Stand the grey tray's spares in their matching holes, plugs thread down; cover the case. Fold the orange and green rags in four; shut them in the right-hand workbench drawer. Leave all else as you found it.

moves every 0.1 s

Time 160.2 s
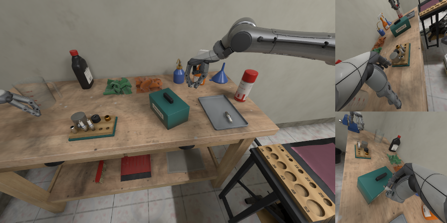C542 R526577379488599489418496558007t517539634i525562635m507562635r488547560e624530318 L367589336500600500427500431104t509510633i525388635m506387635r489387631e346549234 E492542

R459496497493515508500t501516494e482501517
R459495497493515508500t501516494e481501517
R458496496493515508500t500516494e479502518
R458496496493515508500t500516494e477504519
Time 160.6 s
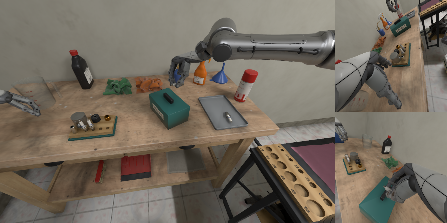C542 R506575378474595483434495575007t517539634i526562635m507562635r488547560e615529325 L367589336500600500427500431104t509510633i525388635m506387635r489387631e346549234 E492542

R459496496493515508500t500516494e477505518
R460497495493515509500t500516494
R462498493494515511500t500516494
R464499492495514512500t500516494
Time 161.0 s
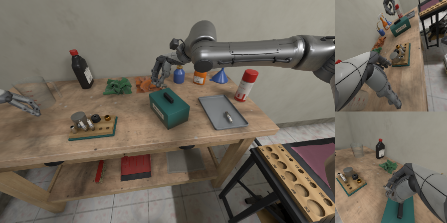C542 R488574376458589481453497588007t517539634i526562635m507562635r488547560e606532332 L367589336500600500427500431104t509510633i525388635m506387635r489387631e347549234 E492542

R466502490496513513500t500516494
R468504488497512514500t500516494
R470505486499511515500t500516494
R473506486500510516500t500516494
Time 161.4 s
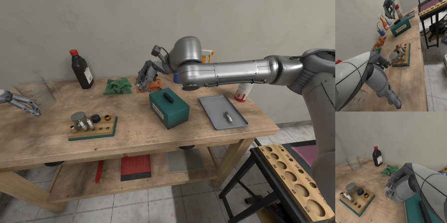C542 R472575371439578486470493595007t517539634i526562635m507562635r488547560e599546338 L367589336500600500427500431104t509510633i525388635m506387635r489387631e347549234 E492542

R474506485500510517500t500516494
R475507484500510517500t500516494
R474508484500509517500t500516494e474558502
R474508485500509516500t500516494e470557499
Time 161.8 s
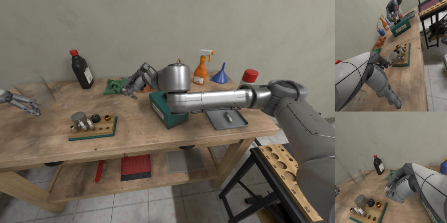C542 R460578365420560496486488598007t517539634i526562635m507562635r488547560e590570340 L367589336500600500427500431104t509510633i525388635m506387635r489387631e347549234 E492542

R474508485500510516500t500516494e466557496
R474509484500510516500t500516494
R474509484501509516500t500516494
R474509484501509517500t500516494
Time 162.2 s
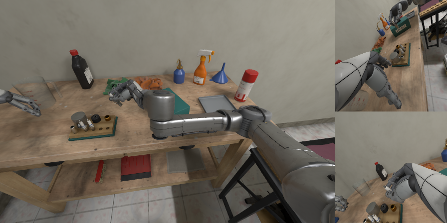C542 R448580360409540508503487599007t517539634i526562635m507562635r488547560e575594337 L368589336500600500427500431104t509510633i525388635m506387635r489387631e347549234 E492542

R474511485501510517500t500516494e458552477
R473515485500510516500t500516494
R473520485500509516500t500516494e456556459
R477526488501508514500t500516494e462555452
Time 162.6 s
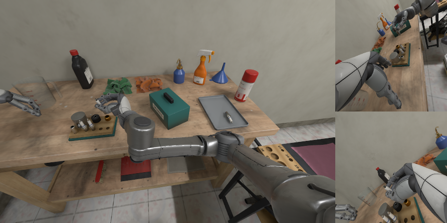C542 R437584355404520520518489598007t517539634i526562635m507562635r488547560e557617324 L368589336500600500427500431104t509510633i525388635m506387635r489387631e347549234 E492542

R483530491501507511500t500516494e475539459
R489530495500505508500t500516494e486524471
R493526497500503505500t500516494e492516481
R496521498500502503500t500516494e495511487
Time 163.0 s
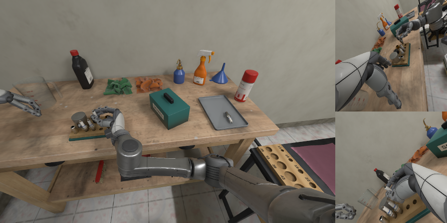C542 R430598352405505530529493595007t517539634i526562635m507562635r488547560e550630310 L368589336500600500427500431104t509510633i525388635m506387635r489387631e347549235 E492542

R497515499500501503500t500516494
R498508499t500516494
Rt500516494
Rt500516494
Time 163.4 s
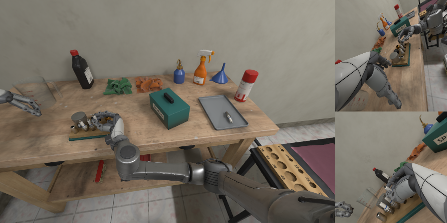C542 R428602352405503530530494595007t517539634i526562635m507562635r488547560e549632307 L368589336500600500427500431104t509510633i525388635m506387635r489387631e347549235 E492542

Rt500516494
Rt500516494
Rt500516494
R502499499t500516494
Rt500516494
R502499500t500516494
Rt500516494
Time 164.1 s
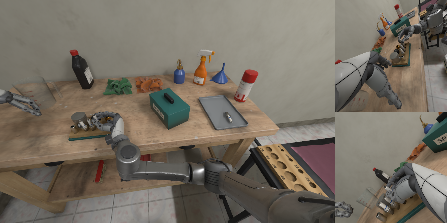C542 R429602352405503530530494595007t517539634i526562635m507562635r488547560e549632307 L368589336500600500427500431104t509510633i525388635m506387635r489387631e347549235 E492542

Rt500516494
Rt500516494
Rt500516494
R502500498500500502500t500516494
R502503497499500505500t500516494
R501504498t500516494
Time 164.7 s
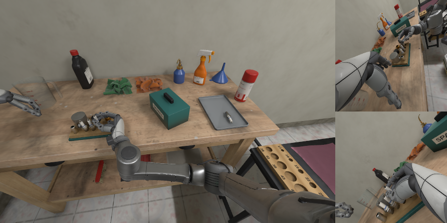C542 R429603352405500531531495595007t517539634i526562635m507562635r488547560e549633306 L368589336500600500427500431104t509510633i525388635m506387635r489387631e347549235 E492542

R501503499500500502500t500516494
R501502499t500516494
R501502499t500516494
R501501499t500516494
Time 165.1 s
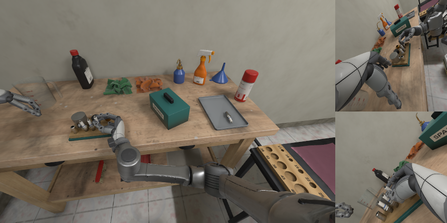C542 R429605352405498531531496595007t517539634i526562635m507562635r488547560e549634304 L368589336500600500427500431104t509510633i525388635m506387635r489387631e347549235 E492542

R501501499t500516494
R501502499t500516494
R501503499t500516494
R501504499t500516494e500499501
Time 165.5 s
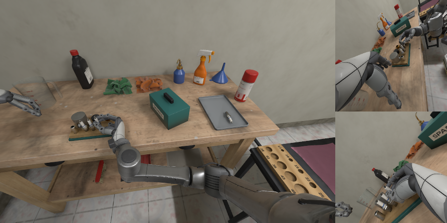C542 R429606352405498531531496595007t517539634i526562635m507562635r488547560e549635304 L368589337500600500427500431104t509510633i525388635m506387635r489387631e347549235 E492542

R501505499t500516494e501499501
R501506500t500516494i498492497e500501500
R501506500499500500500t500516494e500501499
R501504499t500516494
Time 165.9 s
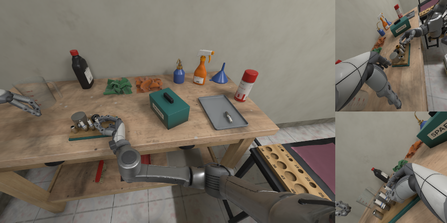C542 R429608352405498531531496595007t517540634i525563635m507562635r488547560e550635304 L368589337500600500427500431104t509510633i525388635m506387635r489387631e347549235 E492542

Rt500516494
R501502499500500500500t500516494
Rt500515494
Rt500515494
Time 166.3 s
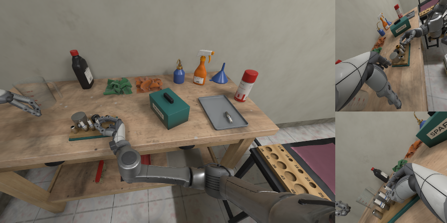C542 R429608352405498531531496595007t517539634i525562635m507562635r488547560e550635304 L368589337500600500427500431104t509510633i525388635m506387635r489387631e347549235 E492542

Rt500515495
R501502499t500516495m499493498
R501504499t500516495
R501504499t500516494
R501504500t500515495m500493497
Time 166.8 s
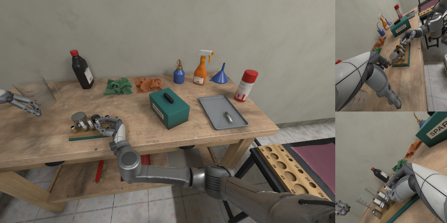C542 R429609352405498531531496595007t517540634i525562635m507562636r488547560e550635304 L368589337500600500427500431104t509510633i525388635m506387635r489387631e347549235 E492542

Rt500515494
Rt499515494
Rt499515495
Rt499515495
Rt499512496i499494498m499494497
R501502499t500504498i500498499m500498499
R501501499t500499500i500501500m500501500
R501500500
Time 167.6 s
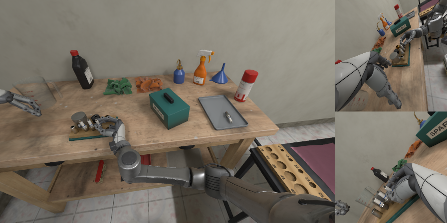C542 R428609352405498531531496595009t517538634i525563635m507563635r488547560e550635304 L368589337500600500427500431104t509510633i525388635m506387635r489387631e347549235 E492542

R502499500i500501500m500501500
R502499499t500499500i500501500m500501500
Rt500498500i500503500m500503500
Rt499496499i500504500m500504500
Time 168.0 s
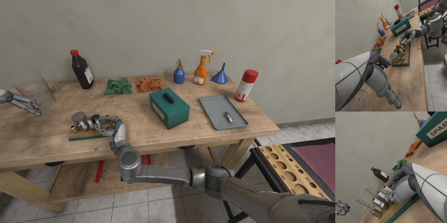C542 R429609352405498531531496595013t516536634i525565635m507565636r488547560e550635303 L368589337500600500427501431104t509510633i525388635m506387635r489387631e347549235 E492542

Ri500503500
Rt500498500i500501500
hold
R502498499
R506494498
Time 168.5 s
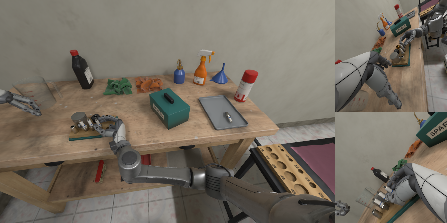C542 R429609352405498531531496595018t516534634i525567635m507568636r488547560e550635303 L368589337500600500427500431104t509510633i525388635m506387635r489387631e347549235 E492542

R511489496
R516481496500499498500m500501500r500499503e511496508
R519472497500498496500t500499500i500501500r501497506e515490516
R521463501500495492500r501497507
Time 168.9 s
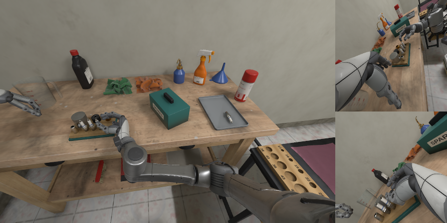C542 R435601351404501529529496596018t516534634i525567635m507569636r489545563e555633307 L368589337500600500427501431104t509510633i525388635m506387635r489387631e347549235 E492542

R522458504500493489500r501498507e517480525
R524464507501492486500m499500500r500500505e521474529
R524472510501491485500e529464536
R525479513501491485500r500500502e534455538
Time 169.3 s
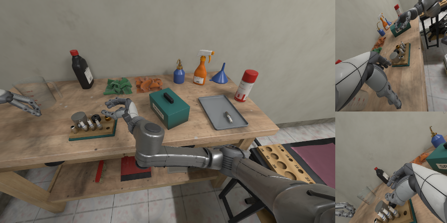C542 R444587353404520518516490598020t516533634i525568635m507569636r489544570e566621320 L368589337500600500427501431104t509510633i525388635m506387635r489387631e347549235 E492542

R525485514500491484500
R524489514500491484500
R524490514500491484500m500499500
R524491515500491484500t500502500m500498499e535443521
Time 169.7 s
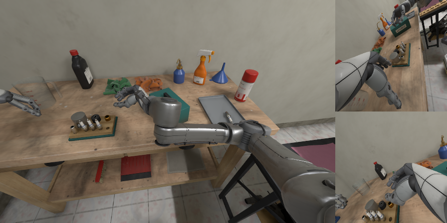C542 R454583359410542505500488599020t516533634i525568635m506569636r490543571e581600332 L368589336500600500427501431104t509510633i525388635m506387635r489387631e347549234 E492542

R524491515500491484500t500506499i500498500m500496499r500500498e533440517
R524491515500491484500t500499500i500501500m500499499r499500500e530440512
R524491515500491484500t500503500i500499500m500498500r500500499e526440508
R523491515500491484500t499497501i500500501m500502501r500500501e521441505
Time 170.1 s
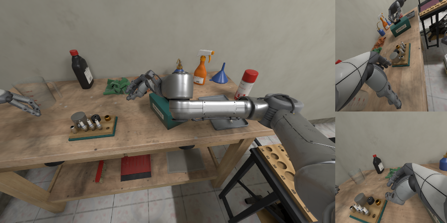C542 R465581366422562493483490598016t516535634i525568635m506566635r489543571e594575338 L367589336500600500427500431104t509510633i525388635m506387635r489387631e347549234 E492542

R523491515500491484500e517442502
R524492514501491485500e514446499
R526493513501491485500e512450496 Le500501503
R528493512502490485500
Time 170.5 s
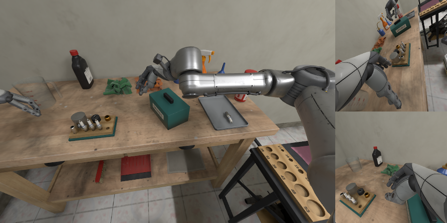C542 R475579372440578485468494595018t516533634i525568636m506568636r489543571e602552337 L367589336500600500427500431104t509510633i525388635m506387635r489387631e347549234 E492542

R530494511503489486500
R532497508504488487500
R535499506505487489500
R537501503506485491500
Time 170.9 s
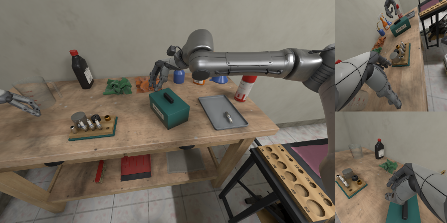C542 R487578376457588481453496588018t516533634i525567636m506568636r489543571e608539332 L367589336500600500427500431104t509510633i525388635m506387635r489387631e347549234 E492542

R539502501507485492500
R540503500507485492500
R540504500507485493500
R540504500507484493500
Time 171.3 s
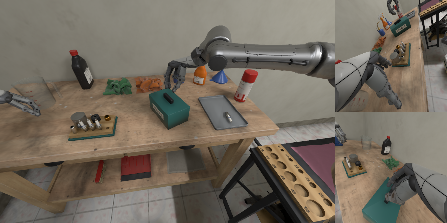C542 R507580377473595483432494573018t516533634i525567636m506568636r489543571e617535325 L367589336500600500427501431104t509510633i525388635m506387635r489387631e346549234 E492542

R540504500507484493500
R540503499507485493500e516497485
R540504499507485493500e514497486
R540503499507484493500e512497487
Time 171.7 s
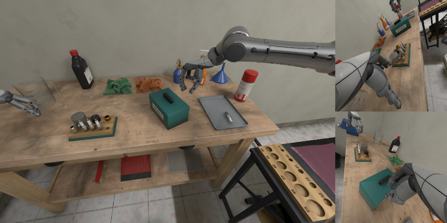C542 R524582377486598489417494555018t516533634i525567636m506568636r489543571e625534318 L367589336500600500427501431104t509510633i525388635m506387635r489387631e346549234 E492542

R540504499507484493500
R541505499507484494500
R543508498506484494500
R544513495505484495500
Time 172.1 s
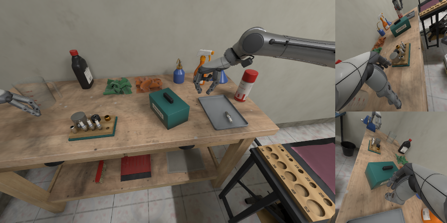C542 R543584377496600497406497533018t516533634i525567636m506568636r489543571e631535311 L367589336500600500427501431104t509510633i525388635m506387635r489387631e346549234 E492542

R545517493504483497500
R545520491502483498500
R544522490500484499500
R543525489499485499500e508506490
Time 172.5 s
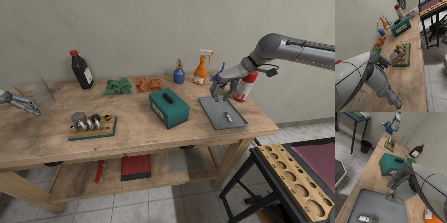C542 R562593374499600501400499509018t516533634i525567636m506568636r489543571e637538304 L367589336500600500427501431104t509510633i525388635m506387635r489387631e346549234 E492542

R541526490500485499500
R534527491500487499500
R526528493499491499500
R515527496499495499500
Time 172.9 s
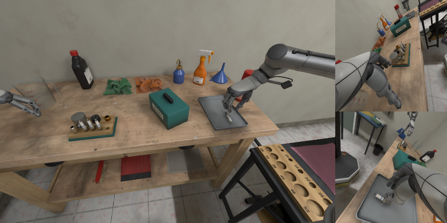C542 R577605371499600500400499490018t516533634i525567636m506568636r489543571e640541300 L367589336500600500427500431104t509510633i525388635m506387635r489387631e346549234 E492542

R505525498
R500519499
R500513499
R500506499
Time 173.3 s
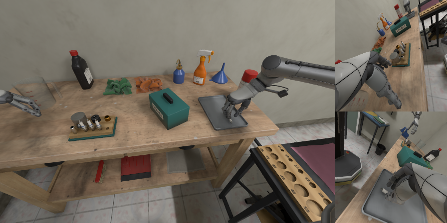C542 R578614371500600500401500489018t516533634i525567636m506568636r489543571e640545301 L367589336500600500427500431104t509510633i525388635m506387635r489387631e346549234 E492542

R500502499501500500500
hold
hold
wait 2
R500499498
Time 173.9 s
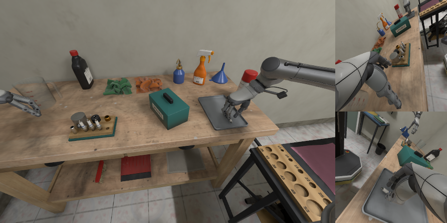C542 R578615371500600500401500489018t516533634i525567636m506568636r489543571e640545301 L367589336500600500427500431104t509510633i525388635m506387635r489387631e346549234 E492542

hold
hold
hold
R500502499
R499504499500501500500
